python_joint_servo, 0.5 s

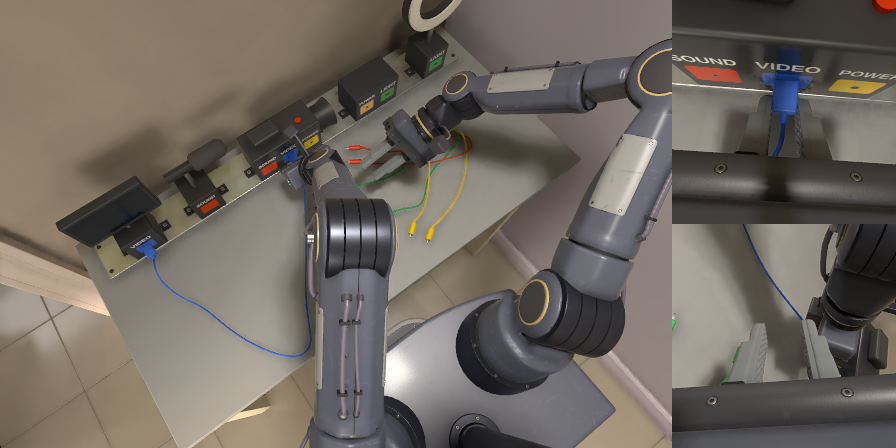R joints 46 43 37 101 18 46 10, 476 -161 151, 14 83 -55, 61 36 70, 29. L joints -44 75 -26 77 124 -16 87, 629 -62 50, 63 1 -77, 1 -100 0, 19. Torso joints 519. Base. Camera 155 119 954, 31 -17 -94, -57 -82 -4
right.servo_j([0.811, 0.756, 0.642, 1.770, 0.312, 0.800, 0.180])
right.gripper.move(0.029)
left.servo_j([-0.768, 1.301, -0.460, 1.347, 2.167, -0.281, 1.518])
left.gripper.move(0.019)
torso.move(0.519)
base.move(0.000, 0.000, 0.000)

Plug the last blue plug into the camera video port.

right.servo_j([0.811, 0.755, 0.643, 1.771, 0.312, 0.800, 0.181])
left.servo_j([-0.803, 1.307, -0.504, 1.375, 2.154, -0.243, 1.570])
left.gripper.move(0.000)
base.move(0.001, 0.000, 0.000)
